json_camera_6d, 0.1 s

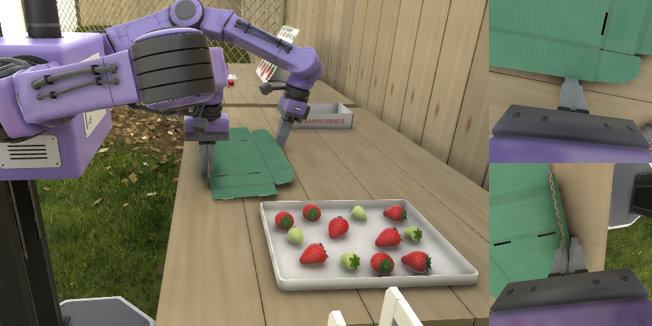R -87 9 890, -3 91 42, -99 3 -14, 5. L 96 -58 1047, -27 90 34, -13 -38 91, 0. Camera 364, 3 -93 -38
{"right": {"position": [-0.087, 0.009, 0.890], "rotation": [0.141, 0.419, -0.897, -0.989, 0.027, -0.142], "gripper": 0.005}, "left": {"position": [0.096, -0.058, 1.047], "rotation": [-0.953, -0.205, -0.224, -0.132, -0.383, 0.914], "gripper": 0.000}}

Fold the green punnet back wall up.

{"right": {"position": [-0.085, 0.014, 0.893], "rotation": [0.132, 0.381, -0.915, -0.991, 0.029, -0.131], "gripper": 0.000}, "left": {"position": [0.084, -0.068, 1.039], "rotation": [-0.952, -0.209, -0.225, -0.133, -0.380, 0.915], "gripper": 0.000}}
